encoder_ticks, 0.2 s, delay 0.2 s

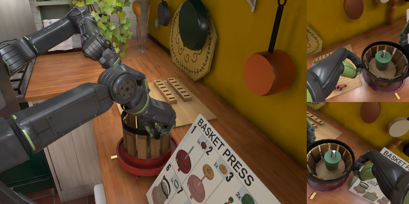R joints 98 18 -88 69 -92 58 -151, 617 14 1101, -7 17 -98, 88 47 2, 9, tips 15 34 124, 23 58 126, 5 57 125, -10 43 56, -22 42 51. L joints 119 49 -113 116 64 -68 108, 529 181 1098, 18 -29 -94, -88 -47 -2, 9, tips 15 -36 124, 24 -59 126, 6 -60 125, -10 -43 56, -22 -42 51. Torso joints 452. Base. Camera 681 -494 1502, -12 85 -51, 99 14 -1
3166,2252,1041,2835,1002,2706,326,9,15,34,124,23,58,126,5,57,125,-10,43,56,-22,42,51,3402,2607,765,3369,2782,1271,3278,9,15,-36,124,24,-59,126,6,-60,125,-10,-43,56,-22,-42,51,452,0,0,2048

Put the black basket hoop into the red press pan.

3156,2255,1036,2843,993,2695,332,0,16,54,117,22,49,122,5,46,120,-10,44,55,-21,41,52,3387,2608,762,3373,2763,1277,3289,0,17,-56,117,22,-48,122,6,-51,121,-11,-42,56,-21,-42,51,452,0,0,2048
